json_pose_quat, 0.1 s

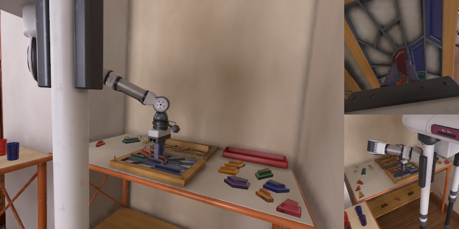R 642 -107 36, 0 0 -100, -98 19 0, 24. Base. Camera -113 -375 297, 96 28 -10, 29 -96 6
{"arm": {"position": [0.642, -0.107, 0.036], "rotation": [0.000, 0.638, -0.770, 0.002], "gripper": 0.024}, "base": [0.000, 0.000, 0.000]}

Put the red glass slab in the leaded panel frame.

{"arm": {"rotation": [0.001, 0.637, -0.771, 0.003], "gripper": 0.034}}
